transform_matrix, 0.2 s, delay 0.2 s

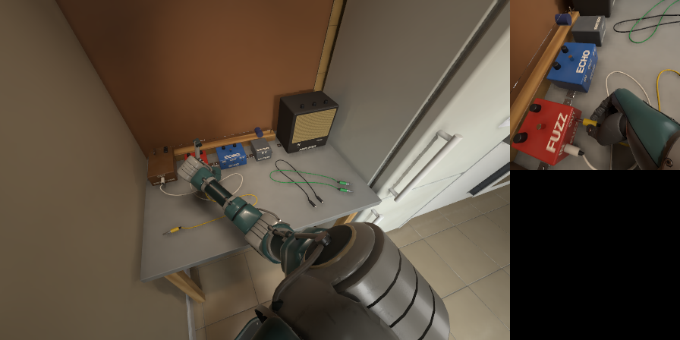R 654 -317 45, 70 1 -72, -43 -80 -43, 0, tips 16 36 124, 16 59 126, 7 45 63, -10 43 56, -22 42 51. Base. Head -46 47. Camera 109 -61 684, 47 -49 -74, -72 -69 0
matrix: 0.575 -0.426 0.698 0.654 -0.603 -0.798 0.010 -0.317 0.553 -0.427 -0.716 0.045; gripper: 0.000; thumb: 0.016 0.036 0.124; index: 0.016 0.059 0.126; middle: 0.007 0.045 0.063; ring: -0.010 0.043 0.056; little: -0.022 0.042 0.051
base: 0.000 0.000 0.000
head: -0.804 0.824

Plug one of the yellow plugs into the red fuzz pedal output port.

matrix: 0.575 -0.425 0.699 0.663 -0.602 -0.798 0.010 -0.321 0.553 -0.427 -0.715 0.046; thumb: 0.018 0.056 0.116; index: 0.019 0.038 0.117; middle: 0.007 0.044 0.063; little: -0.021 0.041 0.051
